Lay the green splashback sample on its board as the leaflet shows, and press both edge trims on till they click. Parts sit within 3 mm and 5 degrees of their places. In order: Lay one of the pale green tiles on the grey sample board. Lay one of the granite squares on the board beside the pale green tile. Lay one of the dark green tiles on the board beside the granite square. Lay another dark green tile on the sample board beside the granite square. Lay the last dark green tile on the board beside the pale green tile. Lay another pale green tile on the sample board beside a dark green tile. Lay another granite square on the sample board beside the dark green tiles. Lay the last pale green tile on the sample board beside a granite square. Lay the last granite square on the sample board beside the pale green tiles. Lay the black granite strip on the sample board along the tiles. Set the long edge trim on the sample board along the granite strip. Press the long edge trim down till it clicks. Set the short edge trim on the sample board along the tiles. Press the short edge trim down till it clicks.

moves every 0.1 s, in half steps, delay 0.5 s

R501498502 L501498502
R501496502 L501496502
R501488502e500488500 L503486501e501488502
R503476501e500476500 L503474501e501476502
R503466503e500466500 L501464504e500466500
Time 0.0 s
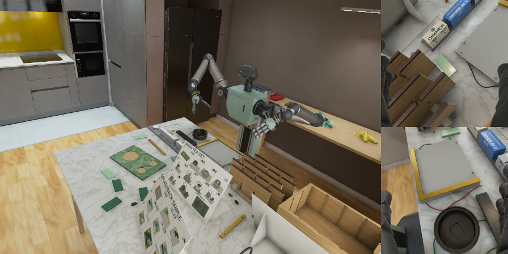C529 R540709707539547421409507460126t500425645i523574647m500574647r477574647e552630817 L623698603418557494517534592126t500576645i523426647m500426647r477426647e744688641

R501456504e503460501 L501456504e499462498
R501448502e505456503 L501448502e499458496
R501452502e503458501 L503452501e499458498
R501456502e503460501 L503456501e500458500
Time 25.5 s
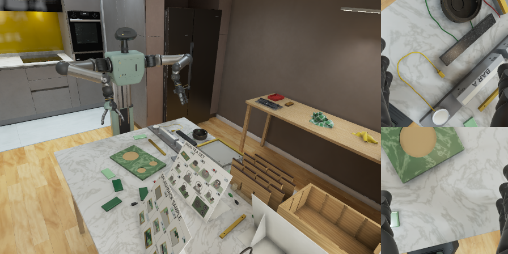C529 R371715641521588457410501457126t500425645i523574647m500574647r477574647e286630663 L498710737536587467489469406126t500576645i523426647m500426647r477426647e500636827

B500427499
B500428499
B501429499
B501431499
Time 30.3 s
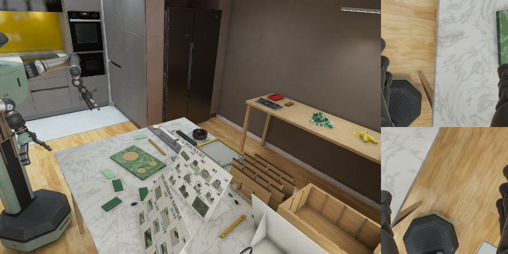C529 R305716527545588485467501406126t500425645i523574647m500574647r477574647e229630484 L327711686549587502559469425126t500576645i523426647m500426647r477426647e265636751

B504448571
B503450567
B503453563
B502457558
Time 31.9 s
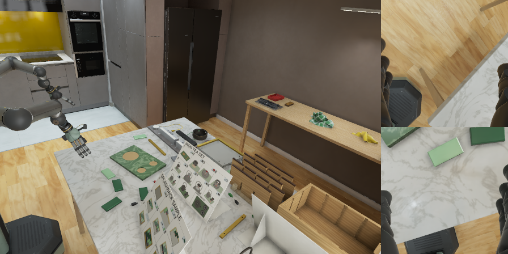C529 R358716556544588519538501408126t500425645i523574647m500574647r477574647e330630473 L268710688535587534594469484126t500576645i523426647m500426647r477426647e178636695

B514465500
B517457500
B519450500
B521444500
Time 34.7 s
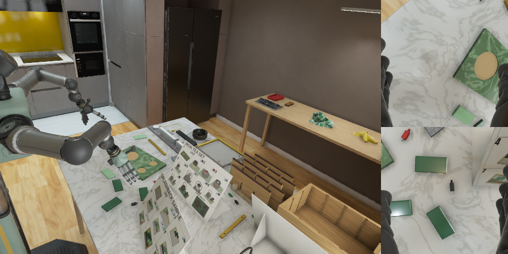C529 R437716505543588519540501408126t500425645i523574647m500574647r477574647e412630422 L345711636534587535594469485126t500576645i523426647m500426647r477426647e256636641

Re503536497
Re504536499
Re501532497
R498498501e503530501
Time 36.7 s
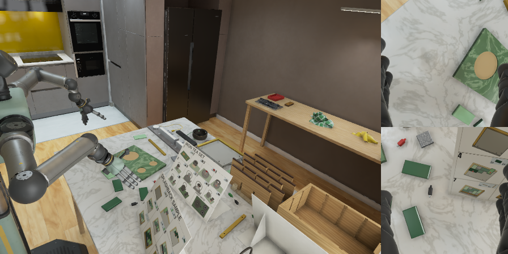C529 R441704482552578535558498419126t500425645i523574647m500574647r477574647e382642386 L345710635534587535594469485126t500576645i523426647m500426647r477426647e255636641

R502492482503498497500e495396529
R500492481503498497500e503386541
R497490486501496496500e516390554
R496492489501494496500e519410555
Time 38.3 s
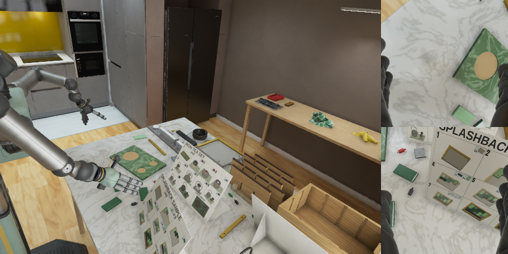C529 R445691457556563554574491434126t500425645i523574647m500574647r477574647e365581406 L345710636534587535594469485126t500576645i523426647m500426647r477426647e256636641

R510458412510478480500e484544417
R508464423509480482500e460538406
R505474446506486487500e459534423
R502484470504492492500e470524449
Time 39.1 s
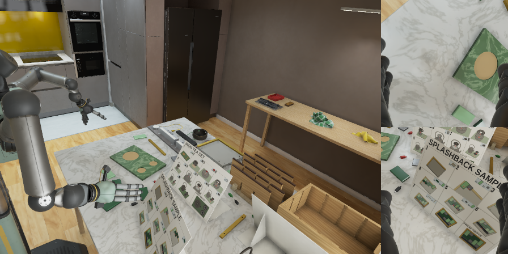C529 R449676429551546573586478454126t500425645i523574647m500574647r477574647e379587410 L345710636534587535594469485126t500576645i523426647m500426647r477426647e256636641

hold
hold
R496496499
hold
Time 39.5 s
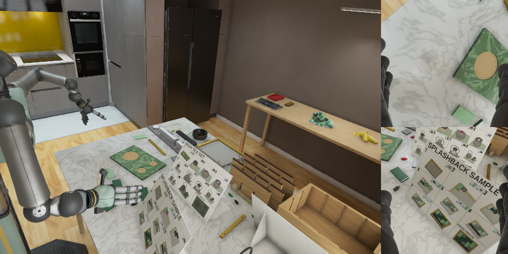C529 R450674425550542576587476456126t500425645i523574647m500574647r477574647e375590404 L345710636534587535594469485126t500576645i523426647m500426647r477426647e256636641

hold
hold
R496498499
hold
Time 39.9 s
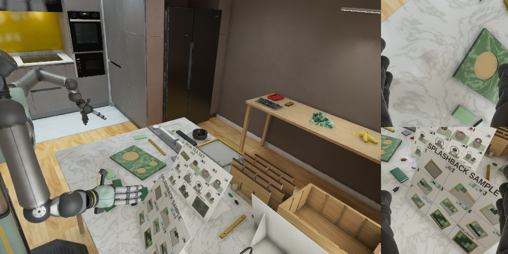C529 R450674425550542576587476456126t500425645i523574647m500574647r477574647e375590403 L345710636534587535594469485126t500576645i523426647m500426647r477426647e256636641

B506501500
B519502500
B531504500
B535505500
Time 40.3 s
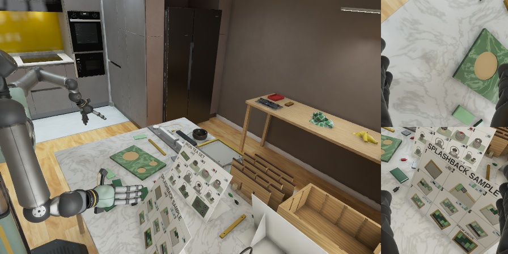C529 R450674425550542576587476456126t500425645i523574647m500574647r477574647e375590404 L345710636534587535594469485126t500576645i523426647m500426647r477426647e256636641

B530504500
B518502500
hold
hold
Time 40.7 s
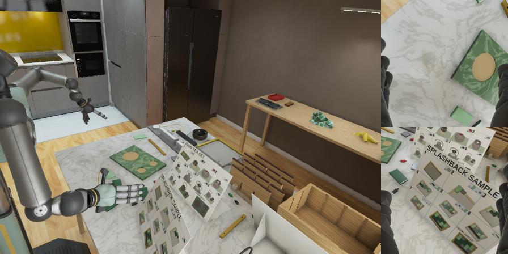C529 R452673427550541576586476456126t500425645i523574647m500574647r477574647e377590406 L348709638535587536594469485126t500576645i523426647m500426647r477426647e258636644

hold
hold
hold
hold
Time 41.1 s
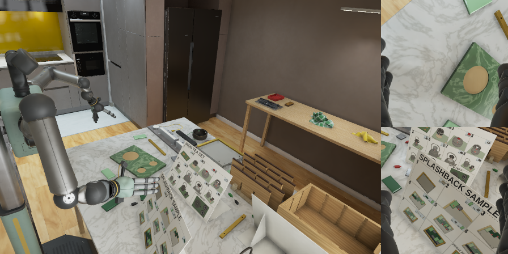C529 R464675438550543575587476456126t500425645i523574647m500574647r477574647e387590414 L359712649533588534594470486126t500576645i523426647m500426647r477426647e268636652

hold
hold
hold
R492496496500502500500 L496498493
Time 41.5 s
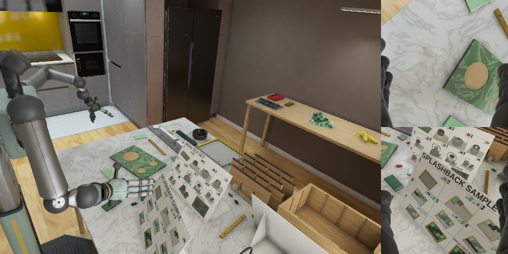C529 R460674434550541576586476456126t500425645i523574647m500574647r477574647e386590414 L356710645534587535594469485126t500576645i523426647m500426647r477426647e267636652

R495502504499506504500e491490505 L507508477500506500500t500496500i500504500m500504500r500504500e520490502
R497506509499514511500 L518520458499514503500t500496502i500502501m500502501r500502501e532484502
R496508512498522518500 L525528437497520503500t500483505i500509503m500509503r500509503
R489510512496526520500 L528536419497524503500t500498500i500502500m500502500r500502500
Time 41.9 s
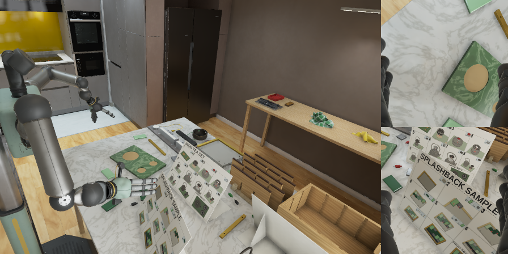C529 R461674436550542576587476456126t500425645i523574647m500574647r477574647e387590414 L357711647534587535594469485126t500576645i523426647m500426647r477426647e267636652

R487510511496528520500 L527538413497526503500t500496501i500502500m500502500r500502500
R487510511497528522500 L527538413497526503500t500484503i500508502m500508502r500508502
R489508510498524520500e491468537 L524534422497522503500t500503498i500499499m500499499r500499499
R492508509497520516500e458476501 L521532436498518501500t500497500i500502500m500502500r500502500
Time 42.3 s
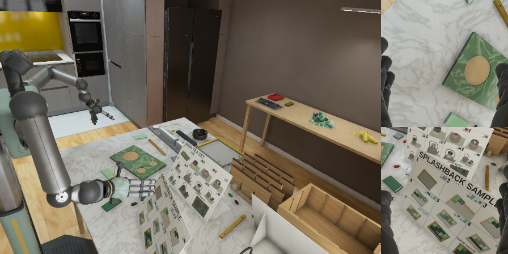C529 R461675436553545572584481450126t500425645i523574647m500574647r477574647e385588415 L360713639536588532593470479126t500572646i523428647m500428647r477428647e271634652

R492508509497520516500e411488454 L520532440498518501500t500510496i500495498m500495498r500495498
R489508512498522518500e383506428 L519538432498520501500
R485508511496524520500e399518433 L524546420497522499500i500497499m500497499r500497499e566528484
R485510511495528523500e435516459 L526554420497524499500i500499499m500499499r500499499e561544481
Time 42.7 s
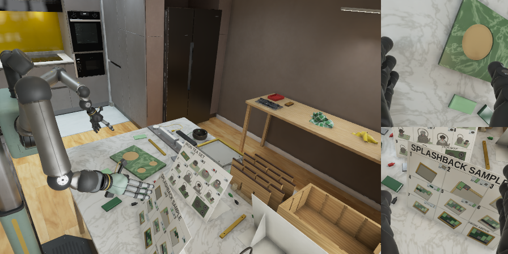C529 R459678439558554560576491435126t500425645i523574647m500574647r477574647e384579425 L366721623538589525589472464113t500564648i523433648m500433648r477433648e286636652

R490512514495528523500e466508482 L530558420496524499500e556556479
R492514515497528522500e491502499 L529560425496524499500
R491514516497530522500e504496505 L528558425497524499500
R488516515498530520500e509500501 L521552432497522499500
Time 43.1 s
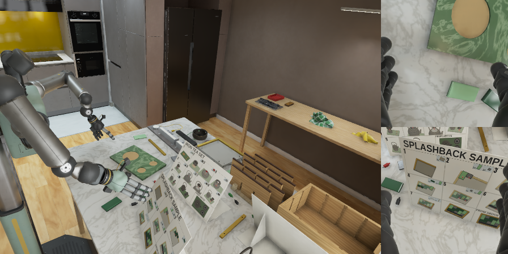C529 R459680441560562550565499424126t500425645i523574647m500574647r477574647e367577417 L371729608540590518583473452117t500567646i523432647m500432647r477432647e299640650

R484518514500530519500e513508496 L517546437497518499500
R484520514504530518500e518514490 L512534454497514497500
R485522518506530517500e523518486 L508522468497510499500
R484526522505530515500e528526482 L503510484
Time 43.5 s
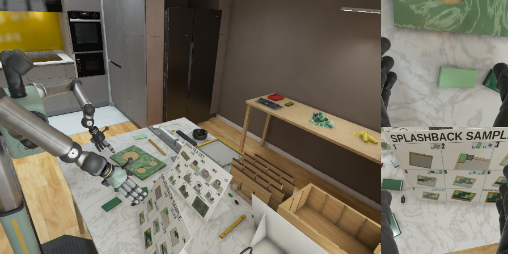C529 R457684443558574535544508410126t500425645i523574647m500574647r477574647e357579412 L379744588542590507572471437120t500570645i523431647m500431647r477431647e312651645

R486528522507532515500e531530479 L499502496499502498500
R484530522508532512500e532536475
R482530523510532511500e533542474
R482532523511532509500e534544476
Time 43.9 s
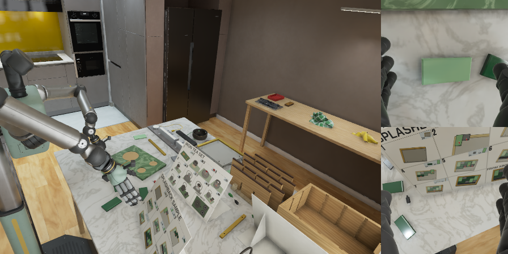C529 R454689446553582523520515403126t500425645i523574647m500574647r477574647e359581410 L383753576543590501564470429121t500570645i523431647m500431647r477431647e320660640

R482536523511532507500e539536485
R482536523513532506500
R480536523513532506500
R480538523513532506500
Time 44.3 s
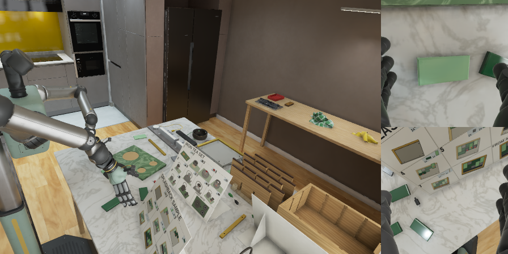C529 R451696451549586516494521402126t500425645i523574647m500574647r477574647e365587406 L383754574544590500562469428121t500570645i523431647m500431647r477431647e321661639

R481538525513532506500
R479540526513532506500
R479542526513534506500
R478548529513534506500
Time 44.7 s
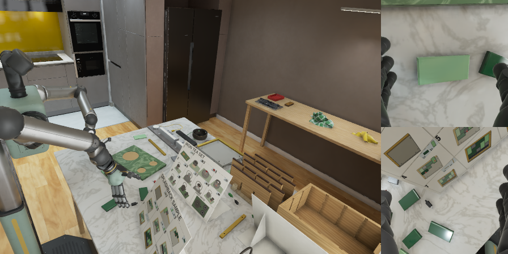C529 R448704456547587513469530410126t500425645i523574647m500574647r477574647e372595402 L383754574544590500562469428121t500570645i523431647m500431647r477431647e321661639

R475556532511532507500
R470570537508528506500
R470580542504522505500
R472576541499512504500
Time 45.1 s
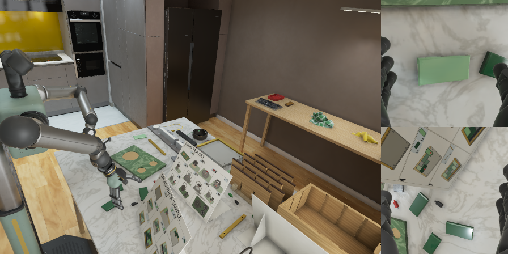C529 R445713461546588510447536423126t500425645i523574647m500574647r477574647e382602402 L383754574544590500562469428121t500570645i523431647m500431647r477431647e321661639

R474566534
R479550526496502501500
R485534518
R491516510 L496498501
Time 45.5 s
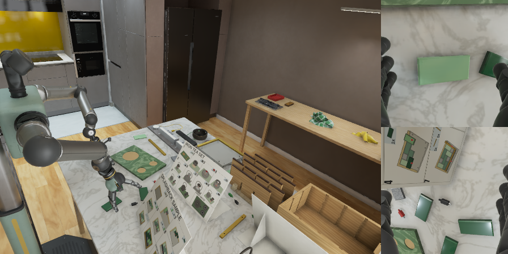C529 R439728469543590507429538440126t500425645i523574647m500574647r477574647e395617402 L383754574544590500562469428121t500570645i523431647m500431647r477431647e321661639

R494504502
hold
hold
hold
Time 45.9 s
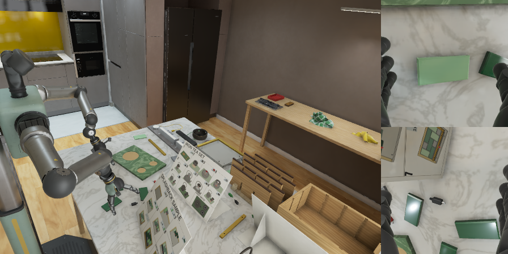C529 R435741476541591504426535443126t500425645i523574647m500574647r477574647e401650403 L383754574544590500562469428121t500570645i523431647m500431647r477431647e321661639

hold
R498498501
R501498502 L497498503
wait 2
R496498499
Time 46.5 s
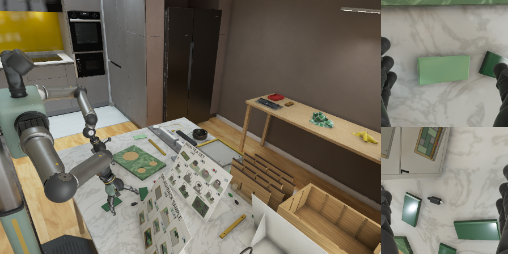C529 R435743477541591503426535443126t500425645i523574647m500574647r477574647e401656404 L383754574544590500562469428121t500570645i523431647m500431647r477431647e321661639

hold
L497502497499500504500
L500508494500500513500
L503512491502500518500
L504514486501500521500
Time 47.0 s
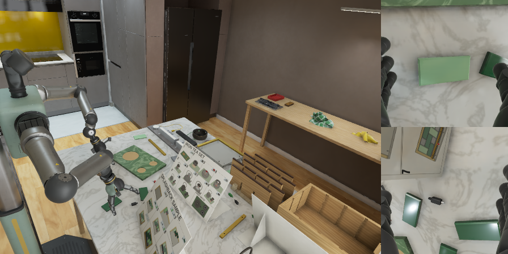C529 R435743477541591503426535443126t500425645i523574647m500574647r477574647e401656404 L383754575544590500562469428121t500570645i523431647m500431647r477431647e321661639

L504514486499498523500
L504514488500498525500
L504516486502500525500
L504516486502500525500
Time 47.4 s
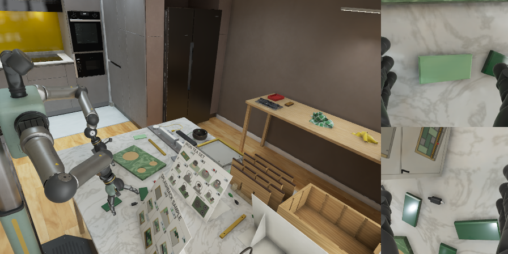C529 R435743477541591503426535443126t500425645i523574647m500574647r477574647e401656404 L383755574538592500564473428121t500570645i523431647m500431647r477431647e323661638

L502516487499500523500
L502518487499500523500
L503522491500500519500
L500528494502500512500
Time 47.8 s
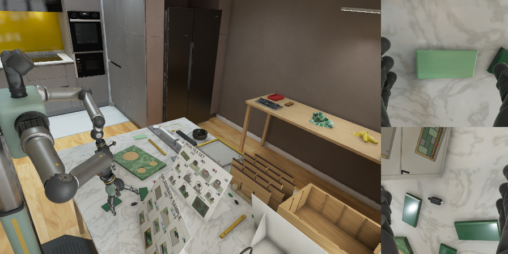C529 R435743477541591503426535443126t500425645i523574647m500574647r477574647e401656404 L385759571521598500568486428121t500570645i523431647m500431647r477431647e333661631

L497530497502500506500
L497528499
L498518501
L498506501
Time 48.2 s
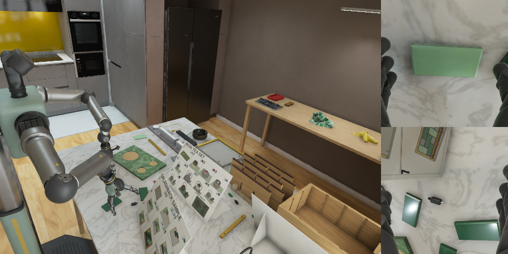C529 R435743477541591503426535443126t500425645i523574647m500574647r477574647e401656404 L385763568503600501570498428121t500570645i523431647m500431647r477431647e341662622

hold
hold
L496500501
L496504501
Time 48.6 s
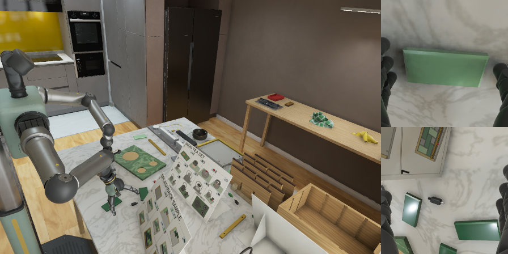C529 R435743477541591503426535443126t500425645i523574647m500574647r477574647e401656404 L386770567499600501570502428121t500570645i523431647m500431647r477431647e344666617

L496508501
L498508501
L498498501
hold
hold
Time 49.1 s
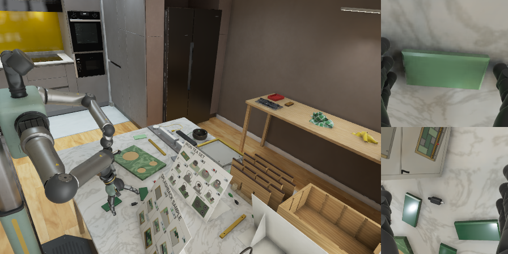C529 R435743477541591503426535443126t500425645i523574647m500574647r477574647e401656404 L386770567499600501570502428121t500570645i523431647m500431647r477431647e344666617

hold
hold
hold
L496500501t500498500i500502500m500502500r500502500
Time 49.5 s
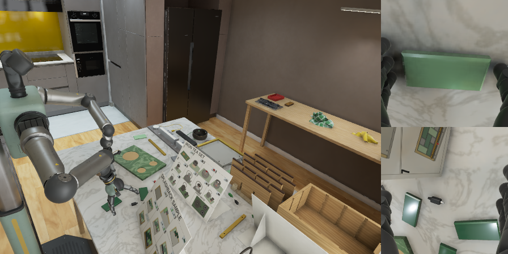C529 R435743477541591503426535443126t500425645i523574647m500574647r477574647e401656404 L386771567500600501570501428121t500570645i523431647m500431647r477431647e344667618

L498502501t500494500i500506500m500506500r500506500
Lt500491500i500509500m500509500r500509500
L496502501t500488500i500510500m500510500r500510500
Lt500489500i500510500m500510500r500510500
Lt500490501i500511500m500511500r500511500
L494502502501500502500i500505500m500504500r500505500
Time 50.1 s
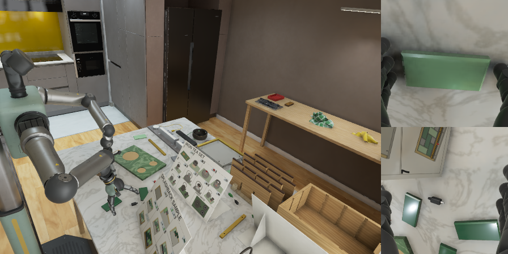C529 R435743477541591503426535443126t500425645i523574647m500574647r477574647e401656404 L386771567499600501570501428120t500570645i523432647m500432647r477432647e344667617

Lt500503501i500505500m500499500r500499500
Lt500496501i500502500m500503500r500503500
Lt500487502i500505501m500508501r500507501
Lt500478502i500508501m500511501r500511501
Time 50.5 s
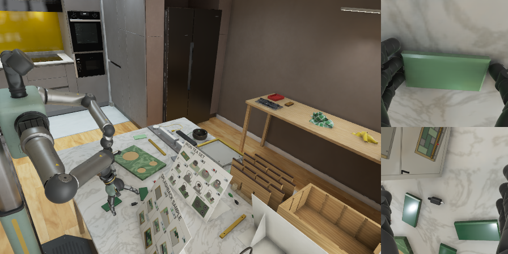C529 R435743477541591503426535443126t500425645i523574647m500574647r477574647e401656404 L386771567500600501570501428102t500563644i523444647m500443647r477443647e344667617

Lt500476502i500510501m500512501r500512501
R497498503t500501500i500498500m500498500r500498500 L496498501t500475501i500511500m500515500r500514500
R494496521505506503500t500505500i500495500m500495500r500495500 L495478504i500508499m500516500r500516500
R492492539510512505500t500508500i500492500m500492500r500492500 L494454508t500476500i500502499m500517500r500517500
R491490547510514505500t500510500i500491500m500491500r500491500e518558536 L493446511i500503499m500517500r500516500e499458517
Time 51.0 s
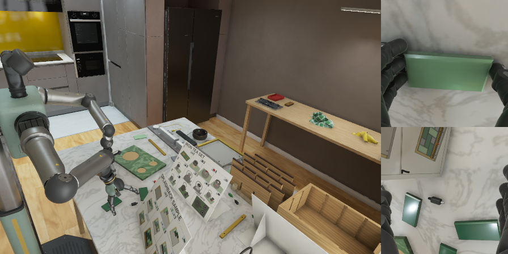C529 R435743477541591503426535443126t500425645i523574647m500574647r477574647e401656404 L386771567499600501570501428100t500563645i523450647m500446646r477446646e344667617

R489492548510514505500t500510500i500490500m500490500r500490500e531532542 L492450513499500498500e498450513
R489492548510516505500t500508500i500490500m500490500r500490500e537506542 L492454513501500497500e501454515
R489492550513516506500t500507499i500496499m500496499r500496499e540490543 L484456522503498495500e486462520
R493492555513518506500t500506500i500496500m500496500r500496500e543488545 L475456540505498490500
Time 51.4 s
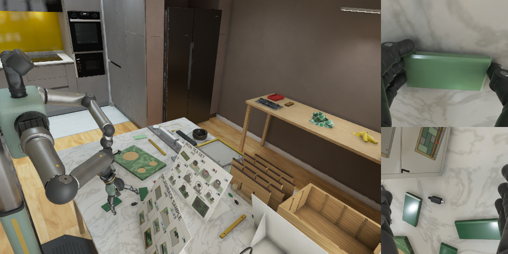C529 R435743478540592504425535445126t500426645i523571647m500571647r477571647e402659405 L385769567499600501570502428098t500560645i523460647m500445646r477445646e344666618

R495492559513522506500t500499500i500499500m500499500r500499500e543496551 L468456555506500487500
R502494561513526508500t500511502i500491501m500491501r500491501e536504551 L458460569509500482500
R509500558514528510500t500499499i500498500m500498500r500498500e529506547 L452466582511498477500
R519506551514530510500t500502499e523504543 L449468587511498477500
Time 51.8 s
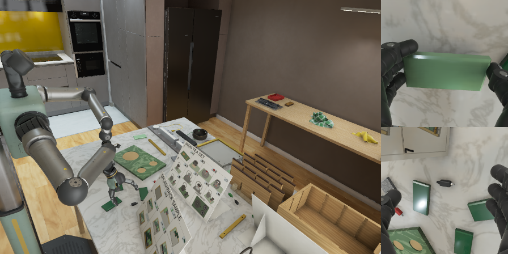C529 R433742489537593507417536457103t500438646i523559647m500559647r477559647e407666412 L384759570500600501569501428097t500560645i523462646m500444646r477445646e343656622

R529510543511530509500t500507500i500497500m500497500r500497500e521500537 L448470585512498479500
R537516534511530507500t500499500i500501500m500501500r500501500e518496534 L451472586513498481500
R545518527509532508500t500499500e519488532 L450476589511498484500
R550520523507532508500t500497499e521482531 L450480589511498488500e378508539
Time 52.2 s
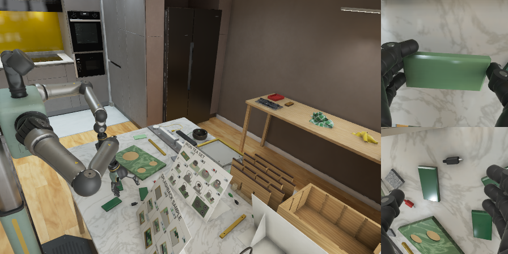C529 R433740501533594511410535475094t500442646i523554647m500554647r477554647e416665423 L378750581510599506570497429097t500560645i523462646m500444646r477445646e333649632

R553522520507532508500t500499499e517492532 L449484591510498492500e375506530
R553524520507532508500e512506530 L449488591509496497500
R553524518507532508500 L450490591510496499500
R554524517506532506500 L452494590511496502500t500479501i500501501r500518501
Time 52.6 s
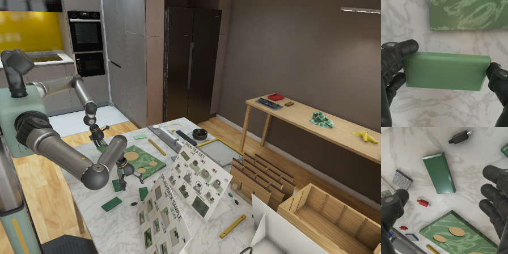C529 R439743511529595512404530499087t500447646i523551647m500551647r477551647e421665431 L368743601527595516570492429097t500560645i523462646m500444646r477445646e312644646

R554524516506532506500 L452498588510496505500
R549522515506530506500 L455498581508496506500
R543518515506526506500 L459498573508496506500
R531512511506520504500 L469498557508498504500
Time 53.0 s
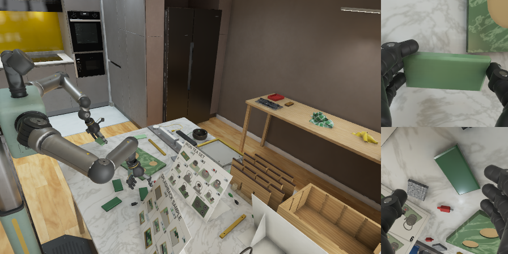C529 R451748516525596511406522525091t500445645i523553647m500553647r477553647e424663437 L358740622532592523571493430097t500560645i523462646m500444646r477445646e286644652

R521508506503514503500 L477498539506498504500
R511502501 L489498516
L497496503
R499498498
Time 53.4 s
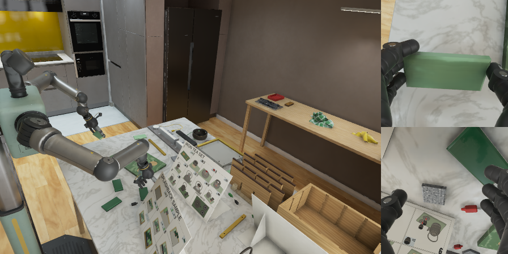C529 R463754520522597509413515548091t500444645i523553647m500553647r477553647e426667445 L348739641529591531573500432098t500560645i523463647m500444646r477445646e266644652

hold
hold
hold
hold
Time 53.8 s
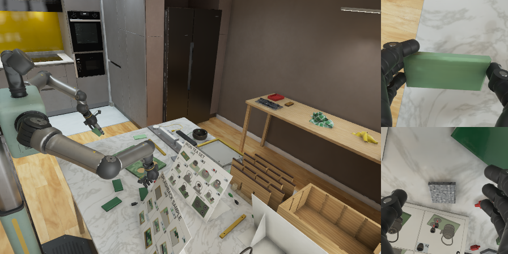C529 R468756522520598509419511557091t500444645i523553647m500553647r477553647e427668449 L343739651526590535574505433098t500560645i523463647m500444646r477445647e260645651

L499498496
hold
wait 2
R511506509497502505500t500504500i500498500m500498500r500498500
R523514518496502512500t500508500i500495500m500495500r500495500
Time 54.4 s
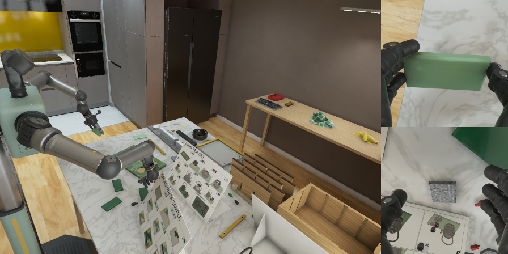C529 R468756522520597510419511557091t500444645i523553647m500553647r477553647e427668449 L343739651526590535574505433098t500560645i523463647m500444646r477445647e260644651

R530520526493502517500t500510500i500491500m500491500r500491500
R532524527490502520500t500502500i500499500m500499500r500499500
R530524528492502520500t500514500i500494500m500494500r500494500
R525526523493502517500t500497500i500498500m500498500r500498500e494494618
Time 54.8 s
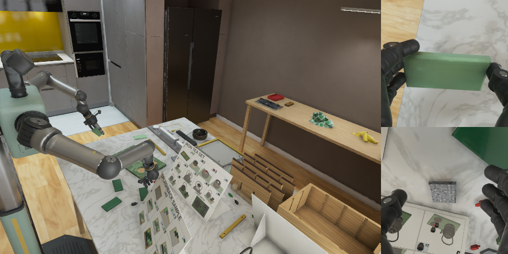C529 R468756522520597510419511557091t500444645i523553647m500553647r477553647e427668449 L343739651526590535574505433098t500560645i523463647m500444646r477445647e260644651

R516526511495502510500t500499500i500496500m500496500r500496500e491494598
R510524505497502503500t500499500e487500568
R501524497t500510499i500494499m500494499r500494499
R499520496t500499500i500500499m500500499r500500499
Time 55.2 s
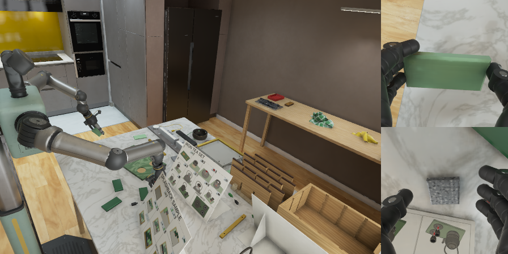C529 R475762528506600504418503558079t500452645i523548647m500548647r477548647e429669466 L343739651526590535574505433098t500560645i523463647m500444646r477445647e260645651

R498512494t500501500i500500499m500500499r500500499
Rt500498500i500501500m500501500r500501500
hold
hold
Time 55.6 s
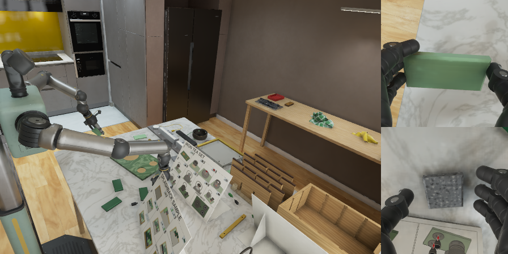C529 R478768531499600501419498559073t500454645i523544647m500544647r477544647e427669485 L343739651526590535574505433098t500560645i523463647m500444646r477445647e260644651

hold
hold
R496498495
hold
hold
